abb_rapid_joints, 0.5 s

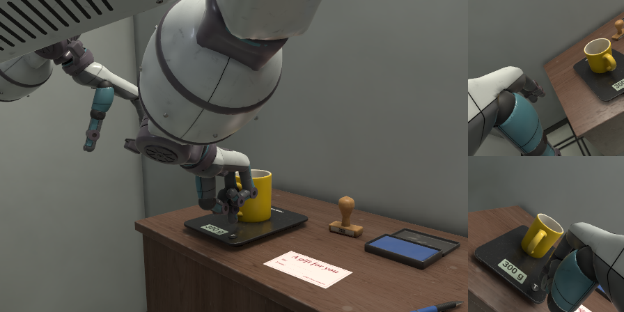R joints -26 137 49 127 33 -54 100, 730 -97 861, 26 5 -96, 95 17 26, 0, tips 30 55 100, 26 60 154, 8 55 93. L joints 113 55 -59 130 62 -97 65, 656 178 984, 0 0 -100, -100 0 0, 119, tips 22 14 152, 30 -130 154, 6 -130 154. Torso joints 291. Camera 217 -696 1125, 64 74 -19, 75 -66 -2
T_ROB_R: MoveAbsJ [-26.3,137.0,49.3,126.8,33.0,-54.0,100.5], vmax, fine, tool0;
T_ROB_R: g_MoveTo 0.0;
T_ROB_R: Set_thumb [29.9,54.9,99.7];
T_ROB_R: Set_index [25.8,59.5,153.5];
T_ROB_R: Set_middle [8.4,54.6,93.1];
T_ROB_L: MoveAbsJ [112.9,55.2,-59.3,129.8,61.9,-96.8,65.4], vmax, fine, tool0;
T_ROB_L: g_MoveTo 119.0;
T_ROB_L: Set_thumb [21.5,13.6,151.9];
T_ROB_L: Set_index [29.9,-129.6,153.6];
T_ROB_L: Set_middle [5.8,-130.2,154.5];
Set_torso [290.9];

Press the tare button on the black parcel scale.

T_ROB_R: MoveAbsJ [-27.9,137.2,49.2,126.6,31.2,-54.4,101.5], vmax, fine, tool0;
T_ROB_R: Set_thumb [30.6,54.9,99.6];
T_ROB_R: Set_index [25.8,58.8,153.7];
T_ROB_R: Set_middle [8.2,54.6,93.9];
